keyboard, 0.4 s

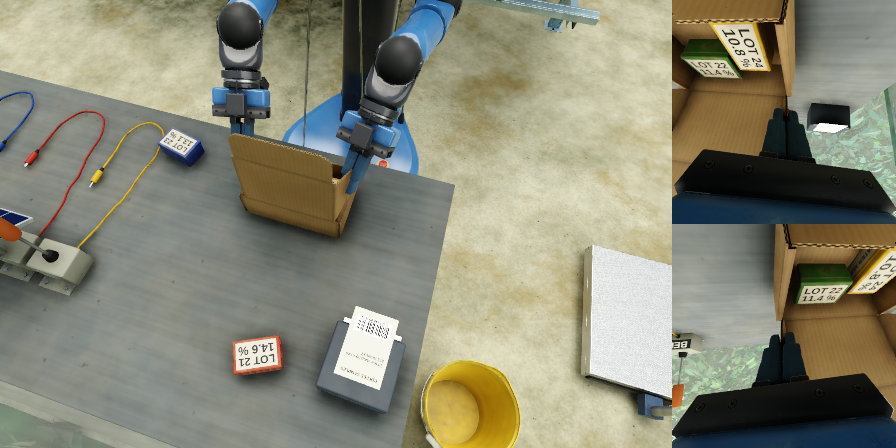R -178 607 444, -6 70 -71, 100 1 -7, 7. L 20 606 381, -36 71 -61, 86 -1 -51, 6. Base. Camera 1537, 0 90 45, 100 0 0

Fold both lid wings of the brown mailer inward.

R> d13 f11 w8 k11 e12 j1 x1 L> a6 f11 w14 k9 q12 j5 x3
